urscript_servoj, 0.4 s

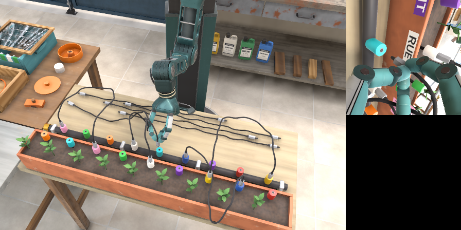R joints 20 9 113 13 -112 15, 518 -128 123, 72 -21 -66, 51 -47 71, 0, tips 0 2 143, 10 6 151, -10 6 151. Torso joints 715. Base. Camera 1106 -78 982, -63 0 -78, 0 100 0
servoj([0.3513, 0.1528, 1.9730, 0.2285, -1.9529, 0.2644])
rq_move(255)
set_thumb([0.000, 0.002, 0.143])
set_index([0.010, 0.006, 0.151])
set_middle([-0.010, 0.006, 0.151])
set_torso([0.715])
set_base([0.000, 0.000, 0.0000])

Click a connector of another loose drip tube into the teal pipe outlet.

servoj([0.3386, 0.1642, 1.9328, 0.2142, -1.9598, 0.2536])
rq_move(167)
set_thumb([0.000, 0.024, 0.124])
set_index([-0.033, -0.019, 0.099])
set_middle([0.033, -0.019, 0.099])
set_base([0.000, 0.000, 0.0004])
